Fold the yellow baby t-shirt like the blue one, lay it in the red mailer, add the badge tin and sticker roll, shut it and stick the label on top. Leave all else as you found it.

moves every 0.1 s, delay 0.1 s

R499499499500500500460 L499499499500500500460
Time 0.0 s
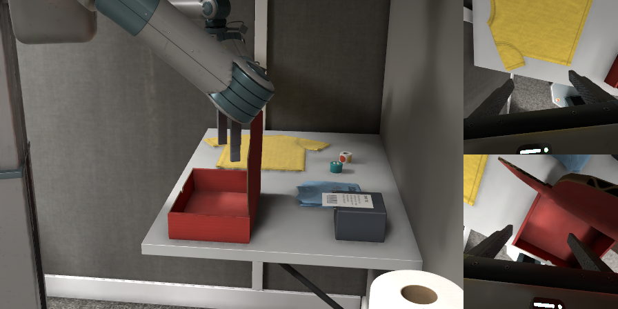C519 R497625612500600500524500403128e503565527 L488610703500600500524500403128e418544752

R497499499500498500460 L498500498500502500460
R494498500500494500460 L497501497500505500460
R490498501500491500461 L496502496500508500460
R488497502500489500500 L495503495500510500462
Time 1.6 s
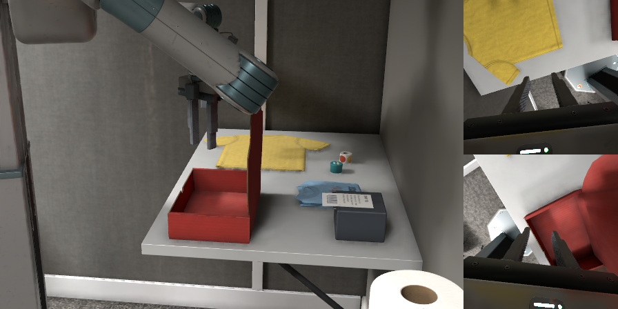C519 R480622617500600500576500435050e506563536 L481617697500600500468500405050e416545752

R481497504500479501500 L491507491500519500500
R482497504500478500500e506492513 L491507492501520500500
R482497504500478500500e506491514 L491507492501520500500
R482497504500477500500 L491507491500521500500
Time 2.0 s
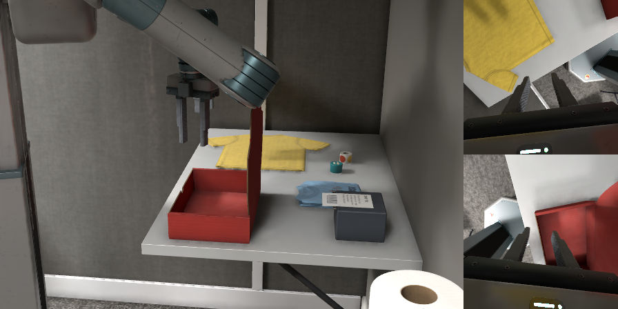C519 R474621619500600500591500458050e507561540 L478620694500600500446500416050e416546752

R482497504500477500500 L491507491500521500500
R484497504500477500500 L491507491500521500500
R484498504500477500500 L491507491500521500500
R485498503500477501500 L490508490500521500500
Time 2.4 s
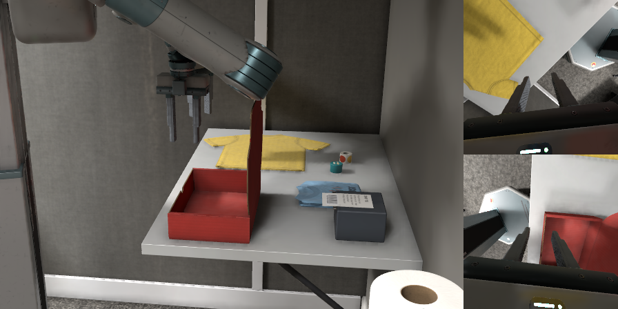C519 R468620621500600500599500485050e509558546 L475623692500600500426500433050e416546751

R485498503500477501500 L490508491500521500500
R486498503500477500500 L490508491500521500500
R485498503500477500500 L491507491500520500500
R486498503501477500500 L491507491500520500500
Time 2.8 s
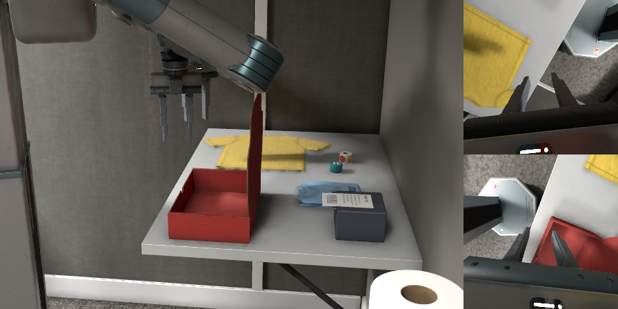C519 R463620622500600500599500513050e510556551 L472626689500600500411500454050e416547751

R487498503501478500500 L491507491500520500500
R488498502500478500500 L491507491500520500500
R488498502500479500500 L492507491500520500500
R488498503500479500500 L492506492500519500500
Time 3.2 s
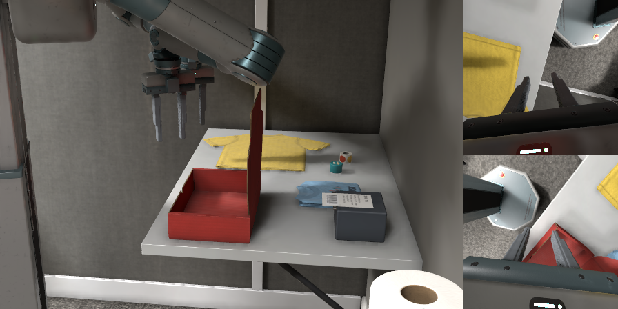C519 R458619624500600500590500543050e511553557 L469629686500600500402500480050e416548750

R489499503500480500500 L492506492500518500500
R490499503500480500500 L492506492500518500500
R491499502500481500500 L492506493500517500500
R492498501500482500500 L492506493500517500500
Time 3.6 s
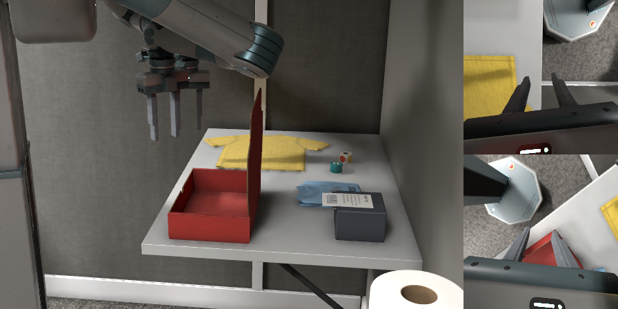C519 R455619625500600500579500561050e511551561 L467631684500600500400500500050e417548750

R492498501500483500500 L492505493500516500500
R492499501500483501500 L493505493500515500500
R492499501500484501500 L494505494500514500500
R493499501500485500500 L494505494500513500500
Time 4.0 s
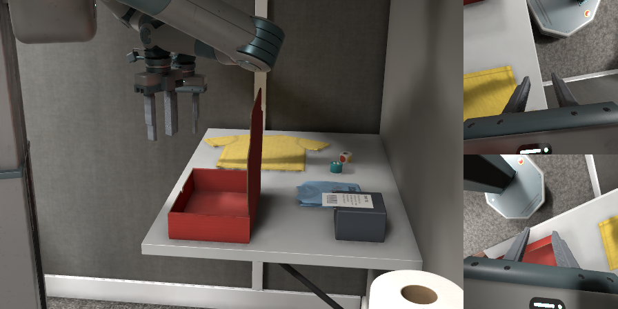C519 R452619626500600500562500578050e512548566 L464634681500600500402500522050e417549749

R494499501500486500500 L494504494500512500500
R495499501500487500500 L494503494500512500500
R496499501500488500500 L495503495500511500500
R496499500500489500500 L496503495500510500500
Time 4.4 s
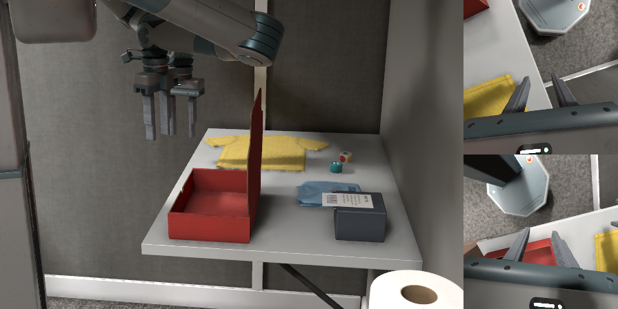C519 R451619626500600500550500587050e512546568 L462635680500600500406500534050e417550749

R497499500500492500500 L497502496500507500500
hold
hold
hold
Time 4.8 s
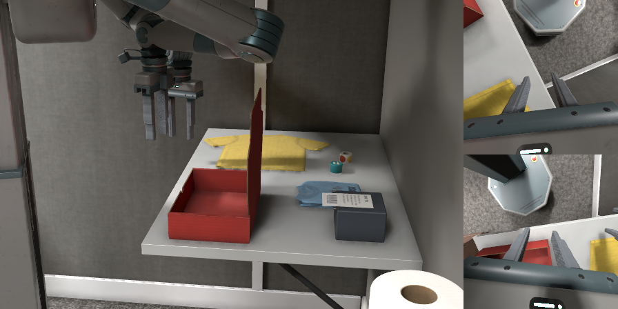C519 R450619627500600499542501591050e512545570 L462636679500600500409500542050e418550749

hold
L499499499
R499499498 L498499498
R498499497 L498498498
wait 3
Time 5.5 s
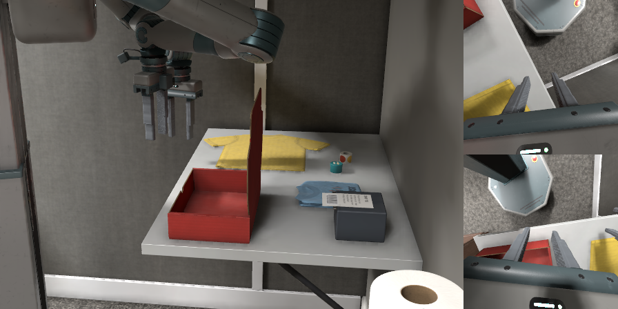C519 R450619626500600499542501591050e512545570 L461636679500600500409500542050e418550749

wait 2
Le490511497
Le482521493
Le477527490
L499499499500501499500e477527488
